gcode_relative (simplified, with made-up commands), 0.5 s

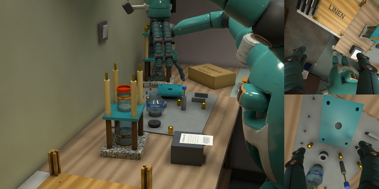R 265 -695 119, 2 -1 -100, -100 1 -2, 126, tips 0 -78 144, 12 77 145, -12 77 145. L 492 187 468, 0 0 -100, 0 -100 0, 126, tips 0 75 145, 12 -74 147, -12 -74 147. Base. Camera 671 1088 703, -14 -93 -34, -99 16 -1

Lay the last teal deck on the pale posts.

T1 G91 G1 X-22.9 Y-48.0 Z-46.1 A1.0 B0.7 C-12.5 S126.1
